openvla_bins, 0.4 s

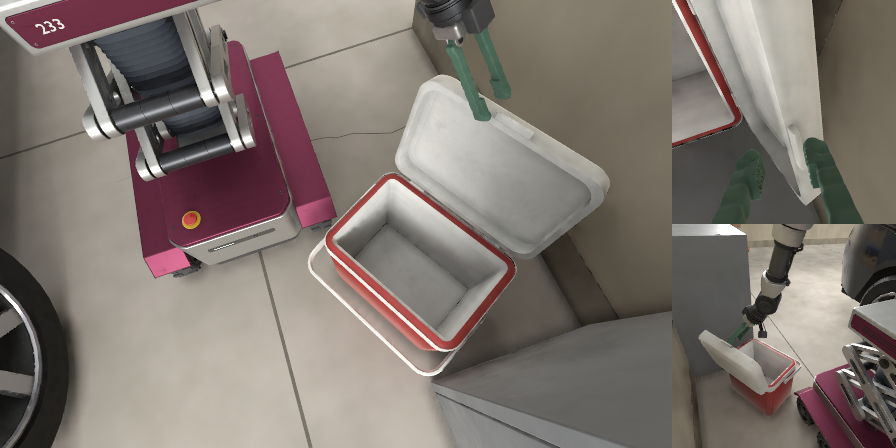R 250 -198 581, 57 55 62, 67 -74 4, 33. Camera 1076, -8 -35 -93

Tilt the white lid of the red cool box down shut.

132 127 130 127 130 127 87
